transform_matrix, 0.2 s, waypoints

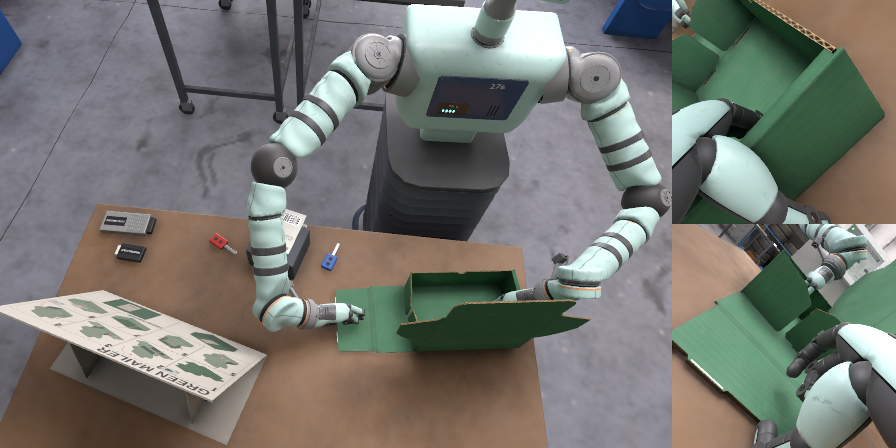R 499 -251 9, -2 39 -92, -7 92 39, 27, tips 13 11 91, 14 65 92, 5 37 62. L 459 130 21, -1 17 -99, -7 98 17, 61, tips 13 -3 105, 17 -78 106, 3 -75 105. Base. Camera 849 -314 1023, -52 2 -86, -3 100 4
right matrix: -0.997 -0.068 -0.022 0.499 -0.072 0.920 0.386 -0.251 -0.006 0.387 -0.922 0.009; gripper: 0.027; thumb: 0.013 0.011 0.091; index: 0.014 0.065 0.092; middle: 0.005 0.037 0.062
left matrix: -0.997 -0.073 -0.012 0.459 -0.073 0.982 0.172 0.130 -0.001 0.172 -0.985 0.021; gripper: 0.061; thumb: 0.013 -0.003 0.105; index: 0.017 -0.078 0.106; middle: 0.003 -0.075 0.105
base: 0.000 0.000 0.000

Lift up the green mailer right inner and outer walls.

right matrix: -0.997 -0.064 -0.031 0.499 -0.071 0.870 0.488 -0.246 -0.004 0.489 -0.872 0.010; gripper: 0.012; thumb: 0.013 0.016 0.090; middle: 0.005 0.037 0.063
left matrix: -0.997 -0.071 -0.017 0.459 -0.073 0.975 0.208 0.131 0.002 0.208 -0.978 0.013; gripper: 0.057; thumb: 0.013 -0.005 0.106; index: 0.017 -0.075 0.106
